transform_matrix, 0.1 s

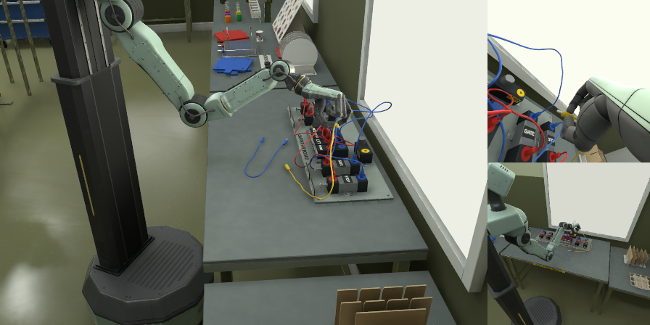R 788 119 180, 42 -31 -86, 91 20 37, 0, tips 22 42 128, 25 65 131, 8 54 76, -13 52 68. Base. Camera 1142 -1300 906, -38 77 -51, 91 42 -4
matrix: -0.054 0.907 0.417 0.788 0.932 0.196 -0.306 0.119 -0.359 0.372 -0.856 0.180; gripper: 0.000; thumb: 0.022 0.042 0.128; index: 0.025 0.065 0.131; middle: 0.008 0.054 0.076; ring: -0.013 0.052 0.068
base: 0.000 0.000 0.000

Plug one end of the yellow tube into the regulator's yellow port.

matrix: -0.267 0.819 0.508 0.821 0.814 0.474 -0.335 0.154 -0.516 0.324 -0.793 0.180; thumb: 0.025 0.057 0.120; index: 0.028 0.051 0.122; middle: 0.008 0.055 0.076; ring: -0.013 0.052 0.067
